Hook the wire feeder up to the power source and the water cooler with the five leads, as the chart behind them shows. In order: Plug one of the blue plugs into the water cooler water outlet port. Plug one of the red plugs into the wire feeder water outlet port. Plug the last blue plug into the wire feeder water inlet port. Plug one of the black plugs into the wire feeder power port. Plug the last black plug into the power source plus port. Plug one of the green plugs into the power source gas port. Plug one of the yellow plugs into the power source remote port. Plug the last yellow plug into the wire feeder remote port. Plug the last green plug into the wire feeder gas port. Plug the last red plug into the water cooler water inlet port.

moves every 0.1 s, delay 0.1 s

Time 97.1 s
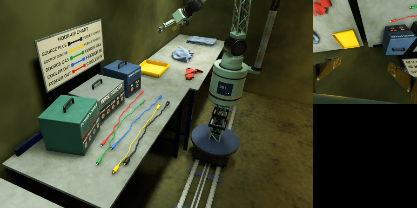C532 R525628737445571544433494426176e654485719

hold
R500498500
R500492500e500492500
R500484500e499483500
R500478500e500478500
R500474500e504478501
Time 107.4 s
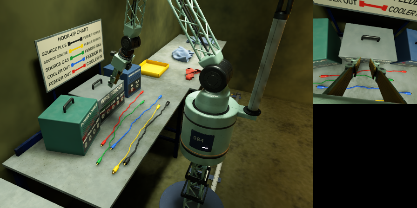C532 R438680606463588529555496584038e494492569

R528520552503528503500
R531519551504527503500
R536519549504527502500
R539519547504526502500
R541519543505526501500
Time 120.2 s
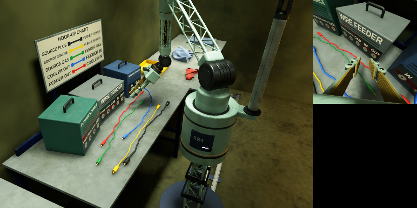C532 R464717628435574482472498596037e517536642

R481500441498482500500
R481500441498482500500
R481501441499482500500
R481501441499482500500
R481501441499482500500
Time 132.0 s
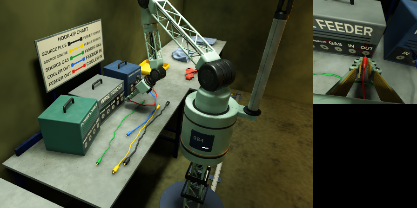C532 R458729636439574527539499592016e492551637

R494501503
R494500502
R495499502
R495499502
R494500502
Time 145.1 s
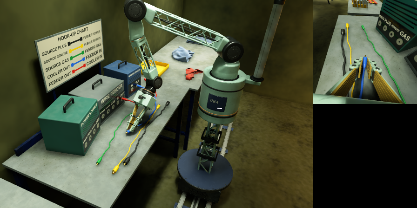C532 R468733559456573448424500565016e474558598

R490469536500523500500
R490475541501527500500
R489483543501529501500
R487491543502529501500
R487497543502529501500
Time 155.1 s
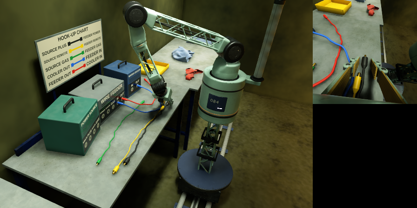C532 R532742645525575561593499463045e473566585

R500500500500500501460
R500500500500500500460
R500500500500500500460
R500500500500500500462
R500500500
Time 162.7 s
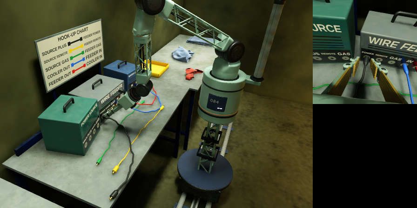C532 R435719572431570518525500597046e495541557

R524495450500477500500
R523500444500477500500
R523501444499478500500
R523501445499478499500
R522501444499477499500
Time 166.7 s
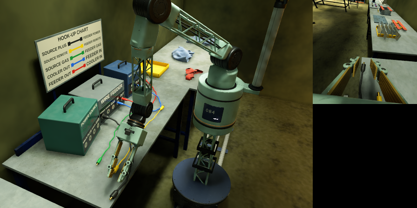C532 R461717441468570436411500545046e497541501

hold
hold
R500512498
R499525497500501500500
R498533496500502500500
R498534496499502500500
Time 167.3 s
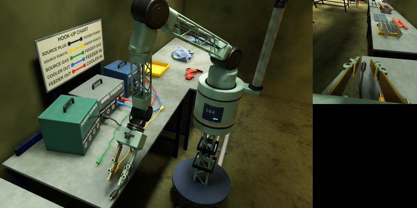C532 R460726440467570437411500546046e494549497

R499534496499502501500
R499533496500502501500
R500525497
R500516498500501500500
R500508499
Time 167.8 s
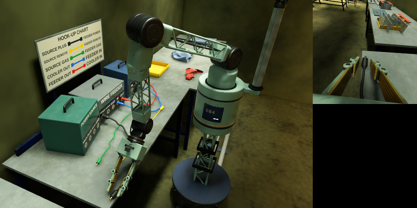C532 R460741438465569437412500548046e490564492

R501503500
hold
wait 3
R500500500500500500460
R500500500500500500460
R500500500500500500460
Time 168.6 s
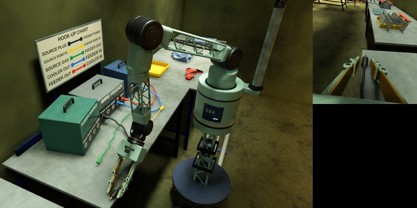C532 R460742438465569437412500548045e490565491

hold
R500500500500500500466
hold
R499493502500501500500
R499480504500502500500
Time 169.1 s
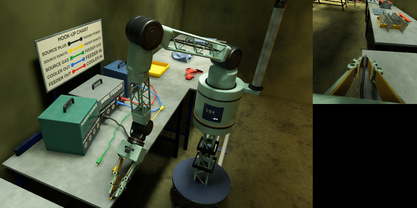C532 R460741438465569437413500549024e490564492

R496469513500506500500
R491465525500511500500
R486469537500516500500
R483476547501520500500
R481484552501524501500
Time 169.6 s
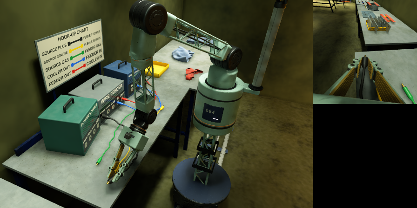C532 R455725453453569445425501566024e494548498

R480491555501526501500
R480497556502526501500
R480500557503526501500
R481501556503527502500
R481502556503527501500
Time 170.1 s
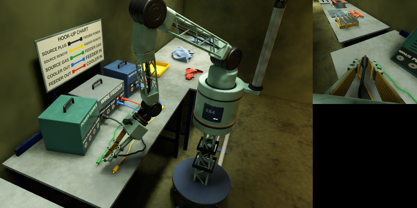C532 R445722483435570470461502592024e492546502

R481502557503527501500
R480502558502527501500
R480502554502526501500
R480504549503524501500
R479507541503519500500
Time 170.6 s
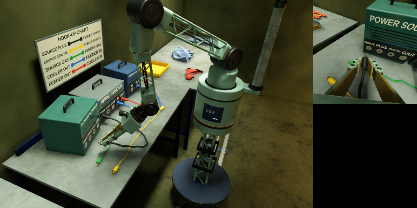C532 R436724512428570501503502600024e489547506

R478510530502514500500
R478512520502509500500
R480512510
R485510505501502501500
R493506503
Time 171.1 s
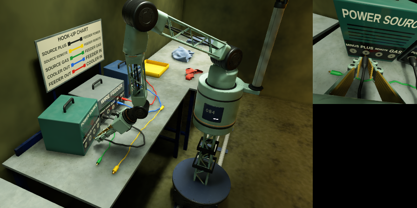C532 R425730522430570513518499598024e484552509

R498501500
hold
hold
R499500500
R497500500500499500500
R495501500
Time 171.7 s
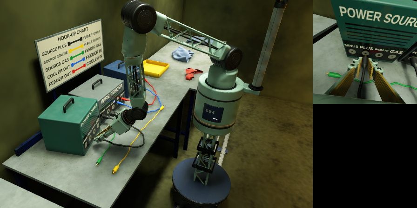C532 R424730522429569513518500598024e483553510

R494500500
R494500501
R495500501
R495500501
R494499501
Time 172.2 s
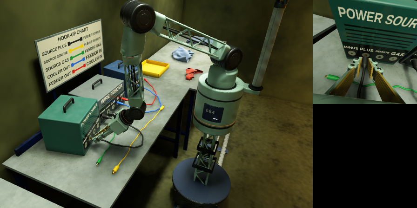C532 R422730522429569513518500598024e482553511

R493499501500499501500
R492500501
R492500501
R492500501
R491500501
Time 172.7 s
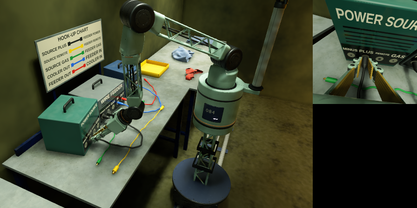C532 R419730523429569513517499599024e481553513

R489500501
R488500501
R500500500500500500500
hold
R500500500500500502500
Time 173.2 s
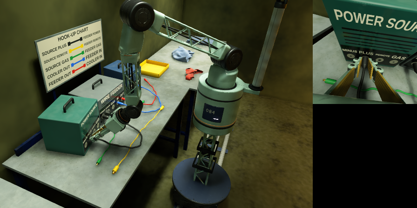C532 R418730523430570513517500599024e481553514

hold
hold
hold
hold
R500500500500500501500
R501500500
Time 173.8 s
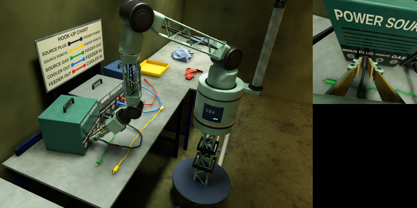C532 R418730523429569512517500599024e481553514

hold
hold
R501500500500500500513
hold
hold
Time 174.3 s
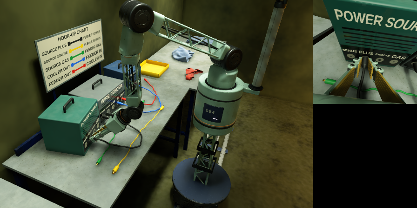C532 R418730523429569512517500598036e481554513

hold
R504493499
R511479498500499500500
R517470496500493500500
R520472493500484499500
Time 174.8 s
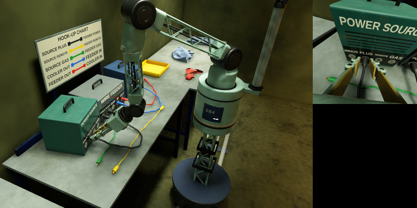C532 R423722522428569509513500599038e484546514

R516483489500477499500
R510492484500473499500
R505499482499472499500
R502502482498471499500
R503502483498471499500
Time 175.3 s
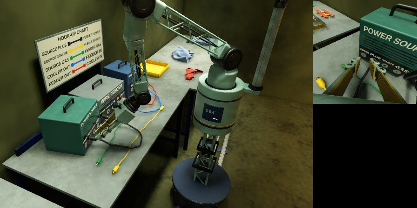C532 R428718513431569479469498595038e480541529

R503501483498470499500
R504502482498470498500
R504503483498470498500
R503505484498470498500
R503507485498470498500
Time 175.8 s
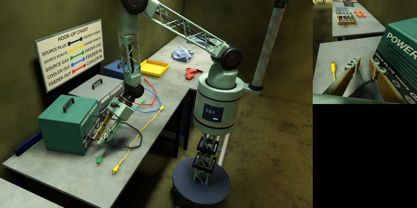C532 R429719503451570449427498568038e473541547

R503510486498470498500
R503513486499471498500
R502513489499475498500
R501510492499481498500
R501506496499488499500
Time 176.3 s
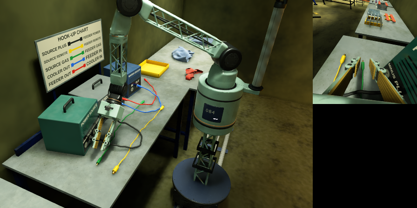C532 R431724496479571433404500529038e467548557

R500503498499494500500
hold
hold
hold
R500512499
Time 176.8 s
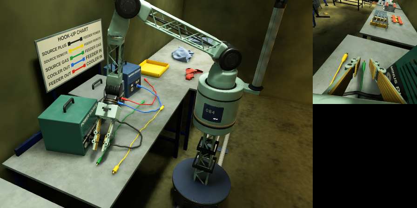C532 R431725496483570431403500524038e466549558

R499525497
R499533495500501500500
R499531495
R500525497
R499518498501501500500
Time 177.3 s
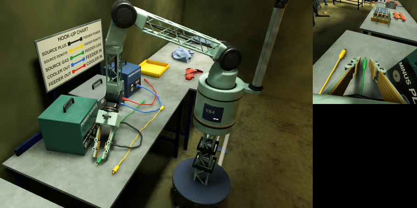C532 R430740494483571431403500524038e460563555

R499508499
hold
hold
hold
R500500500500500500462
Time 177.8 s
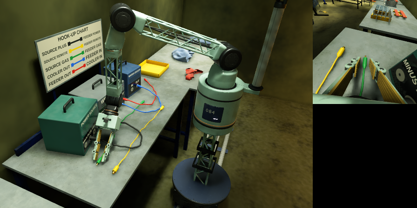C532 R430742494482571432403500525038e460564554

hold
hold
hold
hold
hold
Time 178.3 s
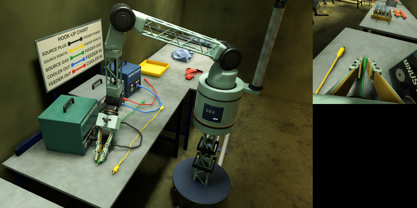C532 R430742494482571432403500525016e460564554

R500498501500501500500
R500486503500502500500
R501473507500505500500
R503466517500512500500
R504468526500520500500
R504474531500524500500
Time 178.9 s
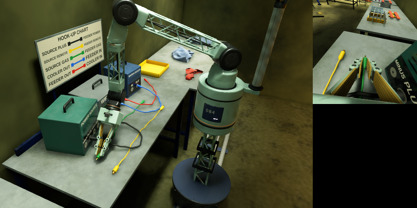C532 R431730499473571435408500538016e465551557

R505480534500526500500
R505486535501526500500
R505491536501527500500
R505497536502527500500
R504500536502527500500
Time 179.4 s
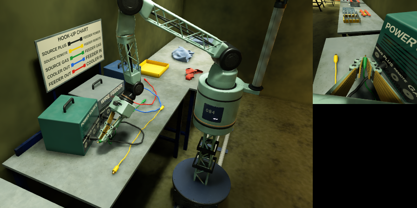C532 R434721517447570452435502576017e469544554

R505502536502528500500
R505503536503528500500
R505502537504528501500
R505502536504529501500
R505503536503529501500
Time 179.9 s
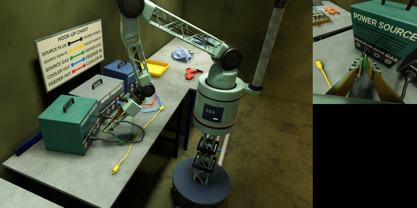C532 R437722536432571481476503597016e471546543

R502504534503528500500
R495508529503523500500
R488512523503518500500
R482515515503511500500
R481514507
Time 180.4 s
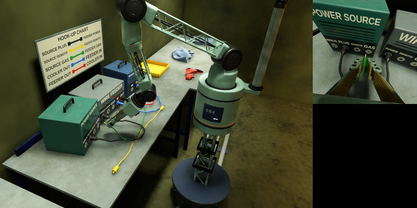C532 R435726552430571509515502599016e472550536

R488509503501502500500
hold
hold
hold
R499501500
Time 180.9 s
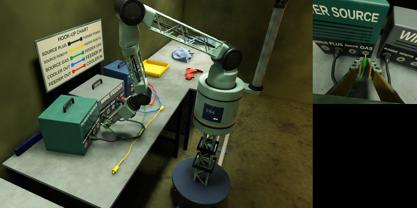C532 R431729553431571512518500598016e471552536

hold
hold
R499500500500500498500
R498500500500500495500
R498500501499499490500
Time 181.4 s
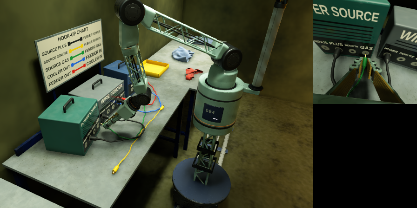C532 R430729553432572512518500598016e472550537

R498500501498499486500
R497499501497499484500
R497499501497500484500
R496499501497500484500
R496498501497499485500
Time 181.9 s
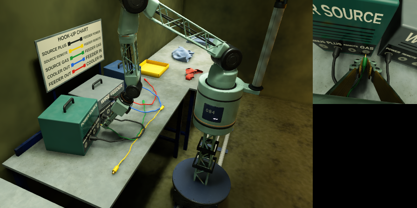C532 R429729553451587510518499598016e475537547

R497498500497499487500
R498499500498499491500
R497499500498500495500
R495499501499500498500
R494499502
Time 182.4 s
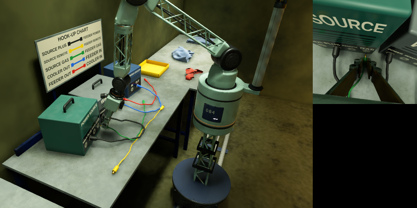C532 R428729553467594506518500598016e476533553

R493500501
R494500501
R494500501
R494500501
R494500501
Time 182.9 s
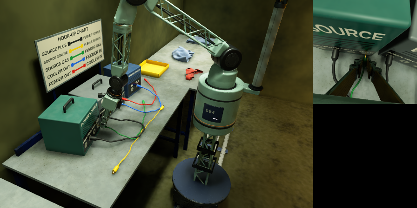C532 R425729554467594506517500598016e476534555

R493499501
R492499501
R490500501
R491500501
R489500502
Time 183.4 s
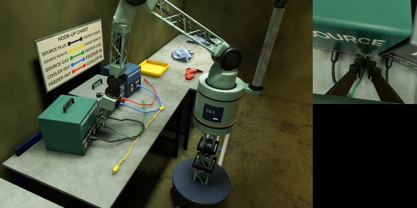C532 R423729554469595506517500599016e475534556

R486500502
R485500502
R501501500500500500500
R503500500500500501500
R503501500
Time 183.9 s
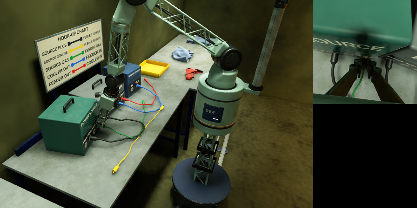C532 R422729555469595505517501599016e475534556

R503501500501500500500
hold
hold
R503501500500500500500
R504501500501500500500
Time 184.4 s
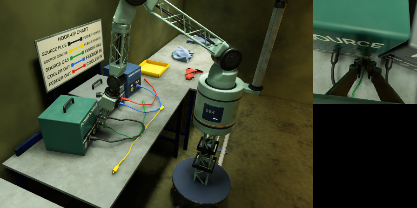C532 R422729555466594505517500599016e475534556

hold
hold
hold
R503501500500500498500
R501500501499500497500
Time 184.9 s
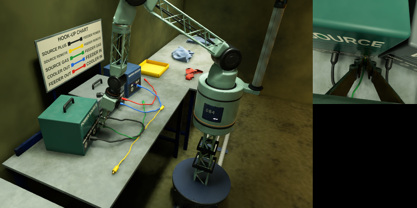C532 R422729554466594506517500599016e475534555

R498500501
R496501501499500499500
R493501501
R491501501
R489501502
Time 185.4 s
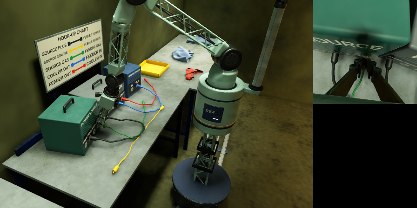C532 R422729555469595505517501599016e475534557

R487500502
R486500502
R486500502
R487500502
R499501500500500500500
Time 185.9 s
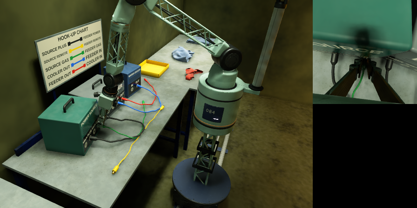C532 R421729555471596504517501599016e475534558

hold
hold
hold
hold
hold
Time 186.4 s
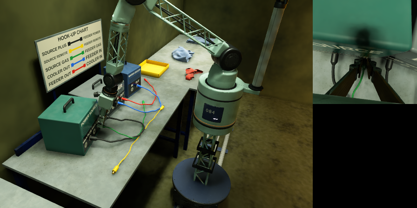C532 R421729555471596504517501599016e475534558

R500500500
hold
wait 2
R500500500500500500510
hold
hold
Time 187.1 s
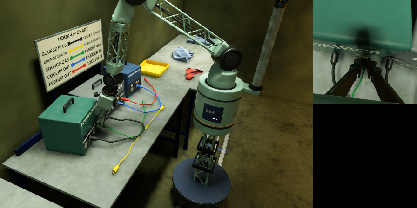C532 R421729555471596504517501598018e475534558

hold
hold
R502500501501500504500
R504501500502500508500
R506501498502500512500
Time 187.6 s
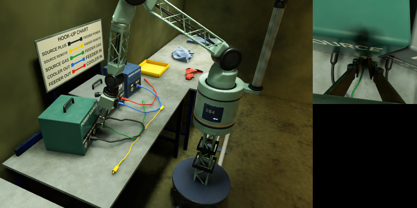C532 R422729555466594505517501599027e475534556

R507501498503500515500
R508500498503501517500
R507501498503501517500
R505503499504500517500
R503503500504500516500
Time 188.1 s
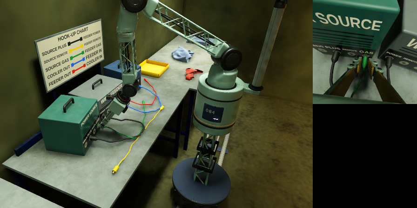C532 R425729554442581509517501599027e473543545

R502503500503501513500
hold
hold
hold
hold
